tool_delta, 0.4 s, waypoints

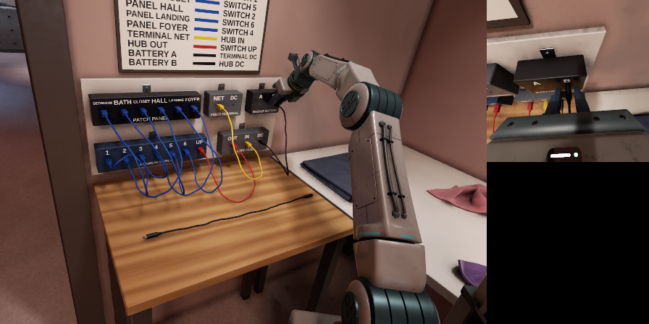R 152 295 1094, -35 71 61, 87 0 50, 24. Base. Camera 555, 5 45 89, 99 -11 0

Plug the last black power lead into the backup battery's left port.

R474494418485497518500 B500500500
